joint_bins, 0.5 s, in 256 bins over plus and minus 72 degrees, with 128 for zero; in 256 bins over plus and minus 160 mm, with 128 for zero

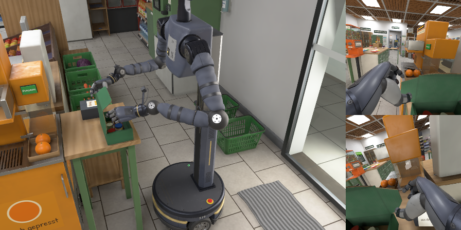R joints -5 30 -11 108 50 -25 36, 527 -174 158, 35 76 -55, 94 -28 21, 31, tips 15 15 124, 15 79 125, 7 43 74, -10 40 66, -21 40 59. L joints -6 46 -24 125 -8 -28 92, 488 163 211, 47 -62 -62, -88 -27 -39, 30, tips 15 -15 124, 15 -77 126, 6 -43 74, -10 -40 66, -21 -39 59. Torso joints 870. Base. Camera 620 1450 1017, -28 -80 -54, -94 33 -1

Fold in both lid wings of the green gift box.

128 125 128 129 124 126 129 81 128 128 128 128 128 128 128 128 128 128 128 128 128 128 128 137 126 120 106 146 143 133 81 128 128 128 128 128 128 128 128 128 128 128 128 128 128 128 128 128 128 128
